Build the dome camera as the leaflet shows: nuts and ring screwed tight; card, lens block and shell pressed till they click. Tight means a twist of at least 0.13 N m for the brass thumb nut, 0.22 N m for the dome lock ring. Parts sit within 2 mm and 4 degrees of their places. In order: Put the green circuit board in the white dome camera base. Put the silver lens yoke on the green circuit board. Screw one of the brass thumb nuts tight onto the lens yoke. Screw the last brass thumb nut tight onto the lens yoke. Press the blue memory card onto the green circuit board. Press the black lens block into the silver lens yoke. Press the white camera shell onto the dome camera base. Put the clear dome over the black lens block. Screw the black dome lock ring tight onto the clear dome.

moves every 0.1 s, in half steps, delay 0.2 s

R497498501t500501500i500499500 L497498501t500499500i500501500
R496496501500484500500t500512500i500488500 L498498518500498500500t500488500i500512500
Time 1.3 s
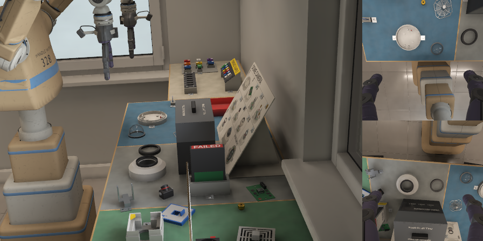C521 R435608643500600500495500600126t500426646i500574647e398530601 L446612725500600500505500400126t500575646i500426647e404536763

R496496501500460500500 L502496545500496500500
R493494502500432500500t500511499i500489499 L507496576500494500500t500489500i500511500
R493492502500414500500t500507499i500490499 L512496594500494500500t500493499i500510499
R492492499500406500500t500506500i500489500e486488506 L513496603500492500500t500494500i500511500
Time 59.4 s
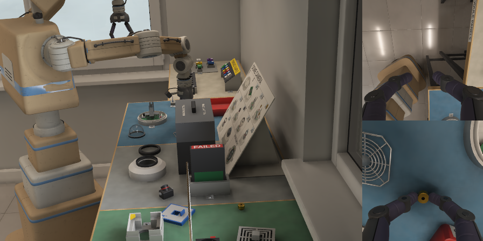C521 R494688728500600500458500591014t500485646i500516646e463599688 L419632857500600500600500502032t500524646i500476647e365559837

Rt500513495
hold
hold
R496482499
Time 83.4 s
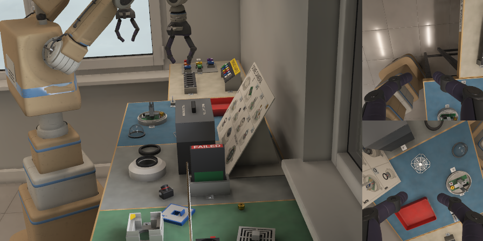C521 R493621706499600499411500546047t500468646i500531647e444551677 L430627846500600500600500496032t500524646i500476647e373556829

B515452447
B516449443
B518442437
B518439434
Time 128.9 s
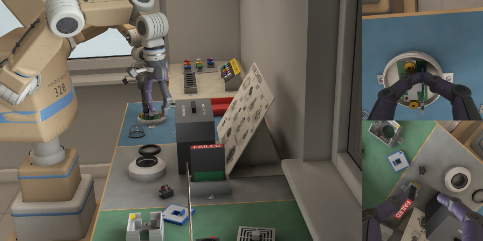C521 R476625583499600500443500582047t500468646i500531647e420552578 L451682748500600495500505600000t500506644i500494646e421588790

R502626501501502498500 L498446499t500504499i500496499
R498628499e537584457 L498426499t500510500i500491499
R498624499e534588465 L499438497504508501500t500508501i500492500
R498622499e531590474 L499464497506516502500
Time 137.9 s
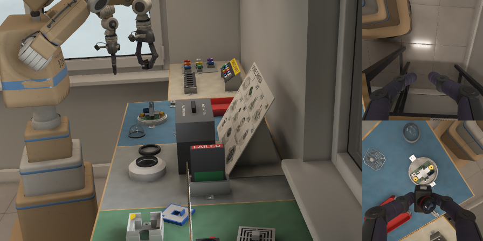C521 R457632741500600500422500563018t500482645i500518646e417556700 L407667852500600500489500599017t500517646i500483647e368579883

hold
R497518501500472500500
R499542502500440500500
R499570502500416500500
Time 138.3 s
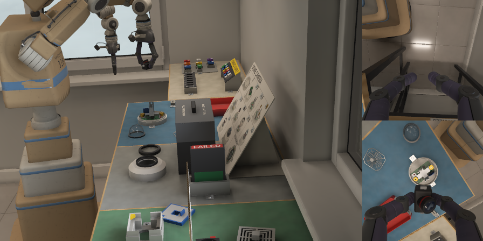C521 R457632741500600500422500563018t500482645i500518646e417556700 L407667852500600500489500599017t500517646i500483647e368579883

R499588504500408500500
R499608504502432501500
R497616501503464499500
R497604497e538566500
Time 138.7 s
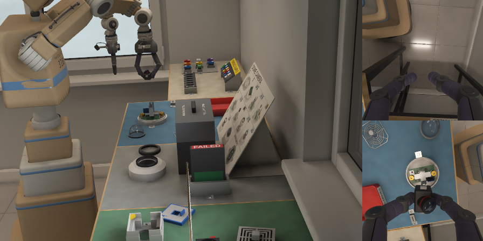C521 R458646742500600499401500515018t500482645i500518646e421561700 L407667852500600500489500599017t500517646i500483647e368579883

R499572497501498498500e527554502
R499538497
hold
R497498497
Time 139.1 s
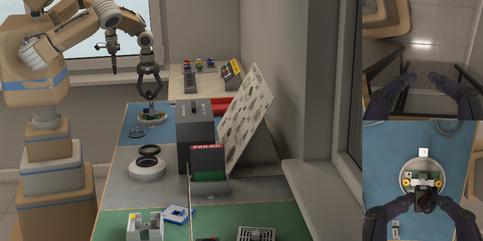C521 R458667742500600500400500499018t500482645i500518646e428572700 L407667852500600500489500599017t500517646i500483647e368579883

hold
R499498497502500501500
R499500497510500501500
R497504497517500499500
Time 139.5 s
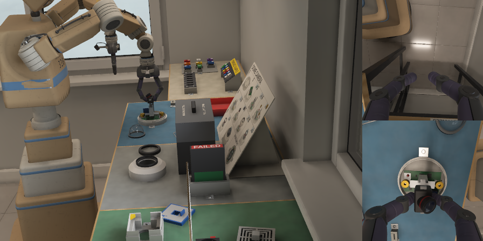C521 R457668742500600500400500499018t500482645i500518646e428574700 L407667852500600500489500599017t500517646i500483647e368579883

R497506495517500499500
R497504497
R497504495504500501500
R497502495
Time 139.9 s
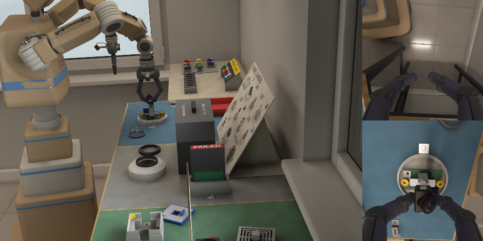C521 R457669743500600509400501499018t500482645i500518646e430575693 L407667852500600500489500599017t500517646i500483647e368579883

R499502496500500500500
R499502497496500499500
R498504499492500499500
R497506501487500500500
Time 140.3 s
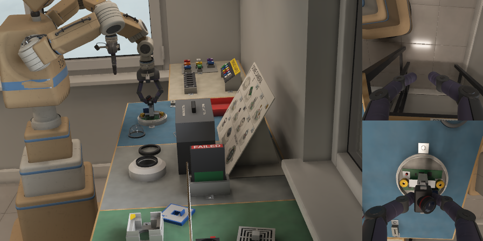C521 R457671742500599510400500499018t500482645i500518646e430576692 L407667852500600500489500599017t500517646i500483647e368579883

R497508501487500500500
R497506501490500499500
R498506499494500498500
R499508497
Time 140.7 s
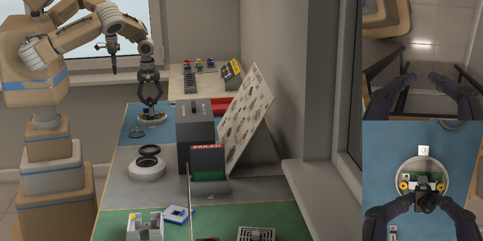C521 R457672742500600503400500499018t500482645i500518646e430576698 L407667852500600500489500599017t500517646i500483647e368579883

R499508497e507520504
R499508497
R497508497
R496508499
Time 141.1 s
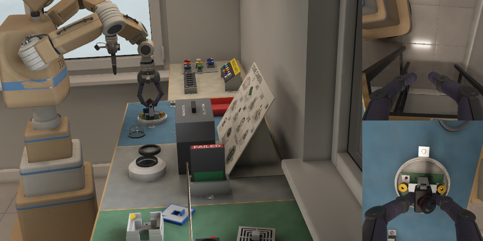C521 R458674743500600500400500499018t500482645i500518646e430578700 L407667852500600500489500599017t500517646i500483647e368579883

hold
hold
hold
R497502497
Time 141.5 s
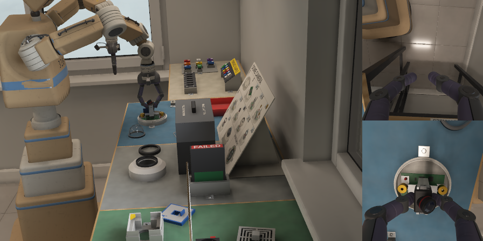C521 R458676743500600500400500499018t500482645i500517646e431580700 L407667852500600500489500599017t500517646i500483647e368579883

R497506497
R497510497
R497512497
R497516497
R497520497
R497522497
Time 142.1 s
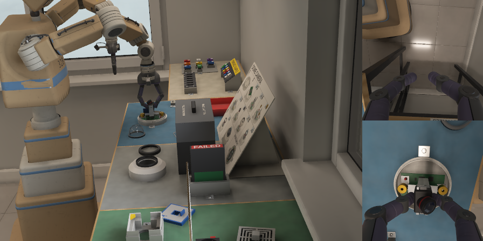C521 R458676743501600500400501499018t500482645i500517646e431580700 L407667852500600500489500599017t500517646i500483647e368579883

R499498497500500500500
hold
R498500499
hold
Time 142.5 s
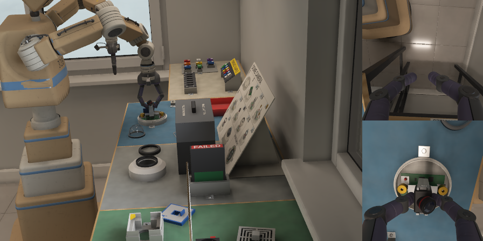C521 R458676742500600500400500499018t500482645i500518646e431580700 L407667852500600500489500599017t500517646i500483647e368579883

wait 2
R496500499t500532483i500454470
R496500499500498500500t500516493i500475489
R496498499t500499500i500500501
R496496499t500498500i500502500
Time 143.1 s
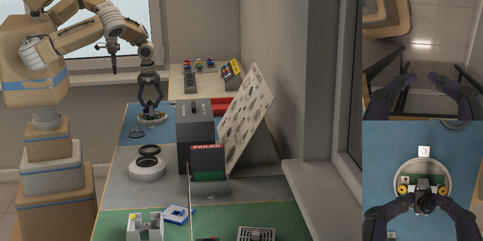C521 R458676743501600500400501499018t500482645i500517646e431580700 L407667852500600500489500599017t500517646i500483647e368579883

R498488499t500497500i500504500
R498460499t500489500i500513500
R498432493500502500500t500474500i500527499
R497418463500508500500t500466500i500538498
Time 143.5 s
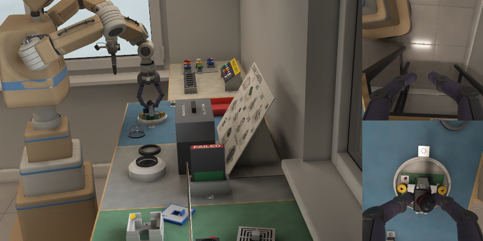C521 R457675743500600500400500498026t500478645i500521646e431580700 L407667852500600500489500599017t500517646i500483647e368579883

R499418430500512500500t500462500i500540498
R502426402500516500500t500472501i500533500
R501434385499520502500t500484501i500519500
R500438380499522502500t500491499e472462409
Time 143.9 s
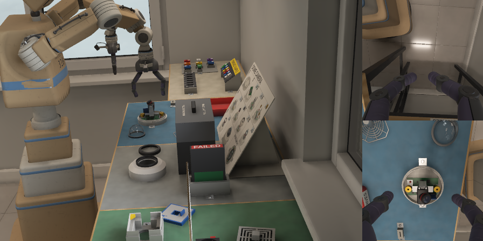C521 R458659734501600500400501504105t500439646i500561646e428570692 L407667852500600500489500599017t500517646i500483647e368579883

R500440380499522502500t500496499
R501438379499524502500
R500440380497522501500
R501440379497522501500
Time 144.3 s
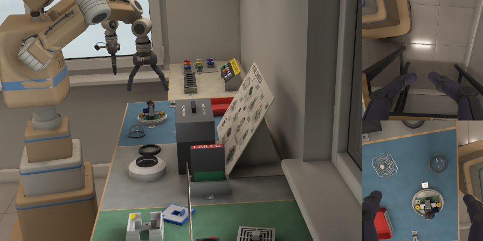C521 R458646709501600501402500520126t500426646i500574646e422562671 L407667852500600500489500599017t500517646i500483647e368579883

R501444379497522501500
R502456375498522499500
R498470374498526499500e466494456
R480488386497540501500
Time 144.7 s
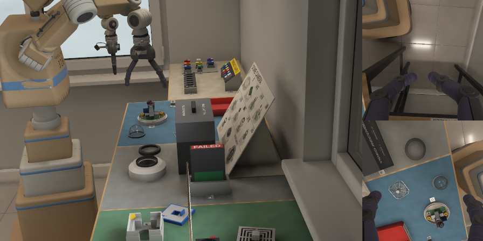C521 R459634685500600501406500535126t500425646i500574646e414558656 L407667851500600500489500599017t500517646i500483647e368579883

R461502406497550501500
R471532415497542501500
R491560415497526501500
R510576409
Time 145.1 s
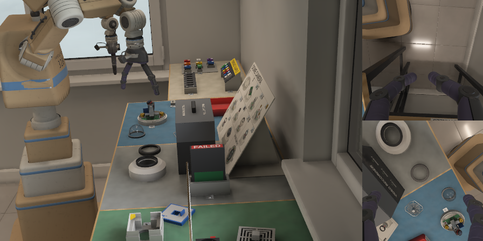C521 R454633663500600501420500560126t500425646i500574646e405559644 L407667851500600500489500599017t500517646i500483647e368579883

R516580404498504499500
R517582400
R515584402
R517586402
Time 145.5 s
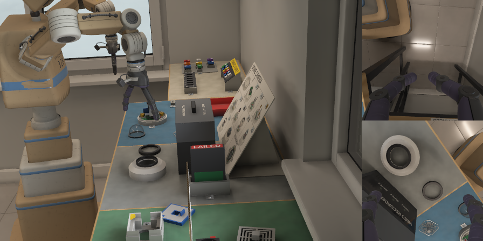C521 R457649644499600501425499566126t500425646i500574646e405569635 L407667851500600500489500599017t500517646i500483647e368579883

R517586409
R511578439e522558497
R504564474e516550497
R499536496e508534496
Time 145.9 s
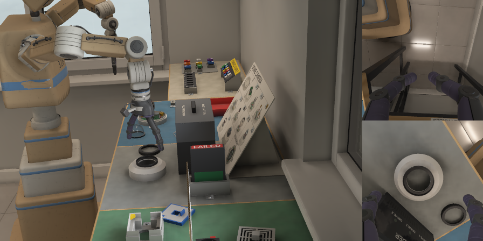C521 R460667624499600501425499566126t500425646i500574646e408582631 L407667851500600501489500599017t500517646i500483647e368579883

R499510502e503514499
Re505502504
R497496501
hold
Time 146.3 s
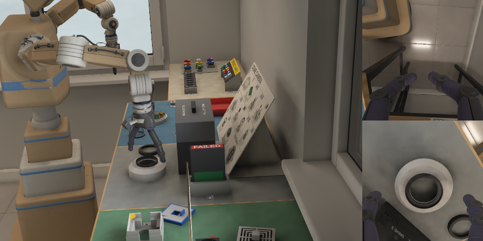C521 R461675623500600500425500566126t500425646i500574646e409589630 L407667851500600501489499599017t500517646i500483647e368579883

R497500501
R498516506
R497532510
R496544507e508534501
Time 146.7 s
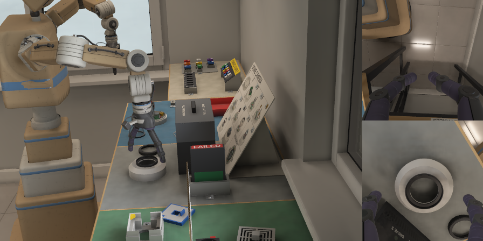C521 R461675623500600500425500566126t500425646i500574646e409589630 L407667851500600501489499599017t500517646i500483647e368579883

R497544503e507538498
R496536501
R497522501
R497508501
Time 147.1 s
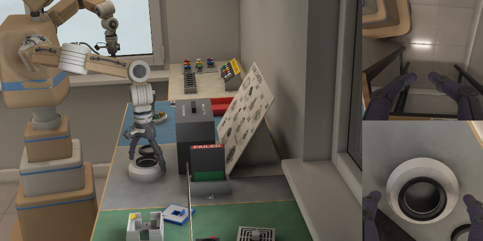C521 R460684624499600500425500566126t500425646i500574646e410594630 L407667851500600501489499599017t500517646i500483647e368579883

R497500501
hold
hold
hold
hold
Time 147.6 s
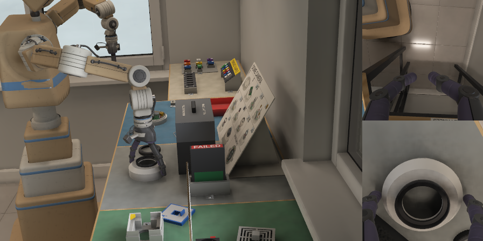C521 R460687624500600500425500566126t500425646i500574646e410596629 L407667851500600501489499599017t500517646i500483647e368579883

R499496504
R499494504
R499494504
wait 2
Rt500503500i500496500
Rt500506500i500494500
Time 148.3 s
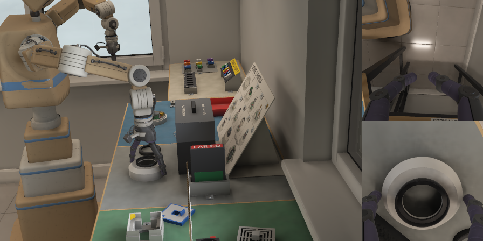C521 R461687624500600500425500566126t500427646i500572647e410596630 L407667851500600501489499599017t500517646i500483647e368579883

hold
Rt500505500i500495500
Rt500499500i500498500
Rt500510503i500482504
Rt500526504i500459503
Rt500542503i500439497
Ri500440496
Rt500542501i500440494
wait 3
R497482501
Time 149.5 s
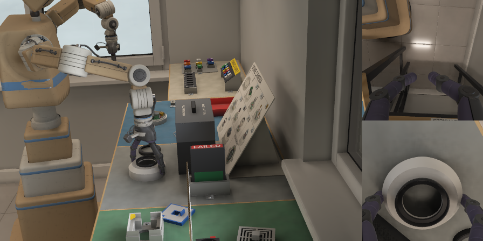C521 R461686624500600500425500566116t500433647i500565647e410596630 L407667851500600501489499599017t500517646i500483647e368579883

R497460501
R497422503
R496392507
R491382529
R489386555
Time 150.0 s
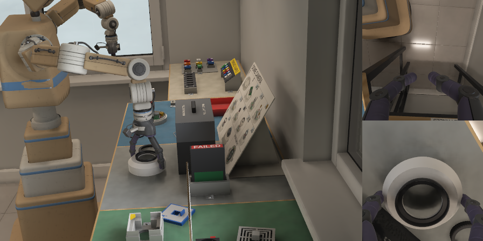C521 R461679624500600500425500566116t500433647i500566647e409593629 L407667851500600501489499599017t500517646i500483647e368579883

R481398584
R476412601
R474414607
R475410605
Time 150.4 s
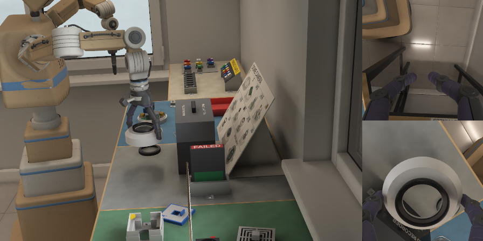C521 R459657634501600500425501566116t500433647i500566647e406580630 L407667851500600501489499599017t500517646i500483647e368579883

R477406604
R482410603502494501500
R509440591502468501500e517444571
R533472582501446503500
